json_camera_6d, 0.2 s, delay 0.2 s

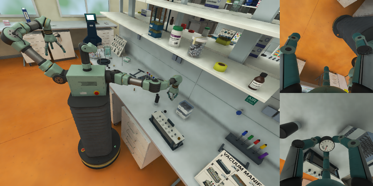R 331 51 1310, -3 75 66, 76 45 -47, 37, tips 0 -25 146, 24 13 146, -23 13 146. L -782 -385 1160, -11 76 64, 98 -3 19, 142, tips 0 82 147, 71 -41 147, -71 -41 147. Base. Camera 1903, 11 -76 -64
{"right": {"position": [0.331, 0.051, 1.310], "rotation": [0.645, -0.493, 0.584, 0.763, 0.445, -0.468], "gripper": 0.037, "thumb": [0.000, -0.025, 0.146], "index": [0.024, 0.013, 0.146], "middle": [-0.023, 0.013, 0.146]}, "left": {"position": [-0.782, -0.385, 1.160], "rotation": [-0.163, -0.649, 0.743, 0.981, -0.026, 0.193], "gripper": 0.142, "thumb": [0.000, 0.082, 0.147], "index": [0.071, -0.041, 0.147], "middle": [-0.071, -0.041, 0.147]}, "base": [0.000, 0.000, 0.000]}

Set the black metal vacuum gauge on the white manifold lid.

{"right": {"position": [0.332, 0.056, 1.305], "rotation": [0.647, -0.496, 0.580, 0.762, 0.450, -0.466], "gripper": 0.022, "thumb": [0.000, -0.017, 0.143], "index": [0.013, 0.008, 0.142], "middle": [-0.011, 0.006, 0.141]}, "left": {"position": [-0.780, -0.381, 1.152], "rotation": [-0.163, -0.653, 0.740, 0.981, -0.026, 0.193], "gripper": 0.142, "thumb": [0.000, 0.082, 0.147], "index": [0.071, -0.041, 0.147], "middle": [-0.071, -0.041, 0.147]}, "base": [-0.016, 0.003, -0.074]}
